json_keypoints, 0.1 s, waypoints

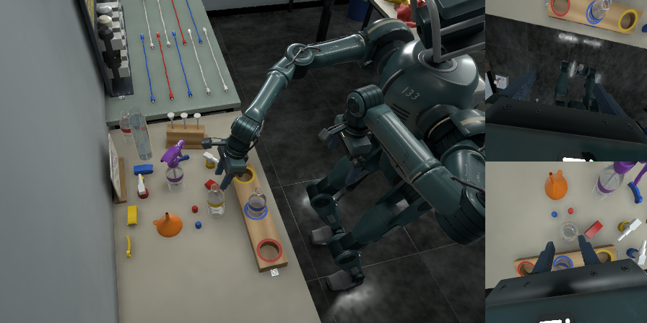R 627 44 187, 31 2 -95, 8 -100 0, 46. L 332 166 352, 0 0 -100, 0 -100 0, 110. Base. Camera 746 695 1087, -17 -61 -78, -98 21 4
{"right": {"points": [590.2, 41.4, 300.6, 624.9, 77.0, 186.5, 630.1, 11.3, 186.6]}, "left": {"points": [331.6, 166.3, 472.0, 331.6, 101.3, 352.0, 331.6, 231.3, 352.0]}, "base": [0.0, 0.0, 0.000]}

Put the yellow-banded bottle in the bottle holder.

{"right": {"points": [602.1, 39.6, 300.6, 637.9, 73.4, 186.4, 640.9, 7.7, 186.8]}, "left": {"points": [331.6, 165.7, 472.4, 331.5, 100.6, 352.4, 331.6, 230.6, 352.4]}}
